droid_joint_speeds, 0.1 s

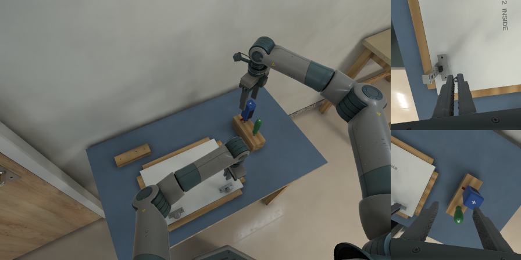R joints 83 35 -80 75 -95 97 11, 711 -274 285, -5 0 -100, 47 -88 -2, 72. L joints 51 0 -76 90 -130 101 -1, 495 -116 83, 0 0 -100, 99 14 0, 8. Torso joints 869. Base. Camera 187 144 1086, 49 -17 -85, -32 -95 1

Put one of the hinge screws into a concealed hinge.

[-0.06, 0.02, 0.00, -0.22, -0.12, -0.16, 0.33, 0.40, 0.07, 0.03, -0.21, 0.14, 0.11, -0.09, 0.24, 1.00, 0.005, 0.000, 0.000, 0.00]
